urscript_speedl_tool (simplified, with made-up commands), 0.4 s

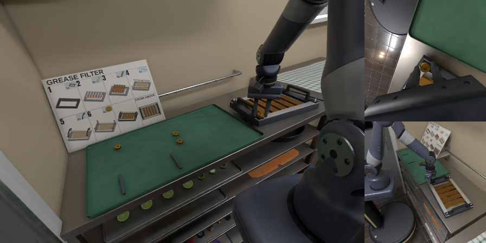R 278 362 600, 0 100 0, -93 0 36, 29. Base. Camera 417, -5 52 85, 99 10 0

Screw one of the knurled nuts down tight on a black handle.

speedl(in_tool([0.000, 0.001, 0.000, 0.00, 0.00, -0.01]), a=5)
rq_move(227)
set_base([0.000, 0.000, 0.000])
